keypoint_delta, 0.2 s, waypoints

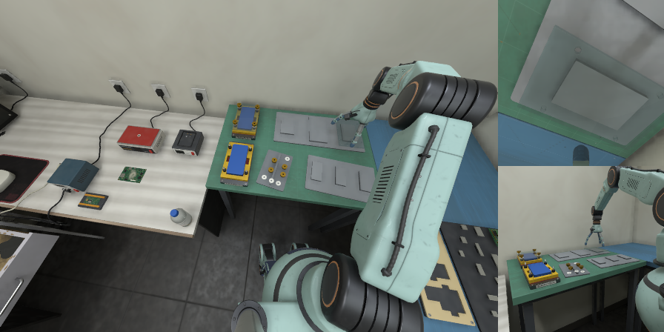R 477 604 529, -1 100 0, 16 0 99, 142, tips 0 -84 146, 72 42 146, -72 42 146. Base. Camera 1503, 0 87 49, 100 0 0

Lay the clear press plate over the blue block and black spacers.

R527510508502501502502499502t500500499i500500500m500500500
